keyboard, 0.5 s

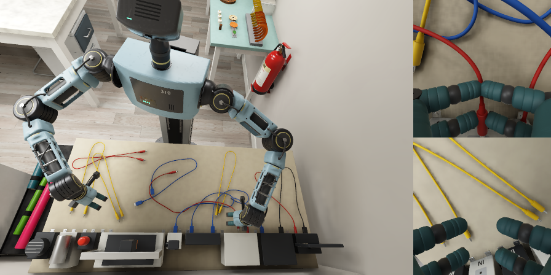R -369 883 136, 0 100 1, 90 0 -43, 26, tips 19 -21 109, 19 21 109, -19 21 109, -19 -21 109. L 271 961 61, -1 100 0, 100 1 0, 0, tips 19 5 108, 19 -7 108, -19 -11 108, -19 11 107. Base. Camera 984, 11 88 46, 99 -13 0

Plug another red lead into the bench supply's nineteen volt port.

-
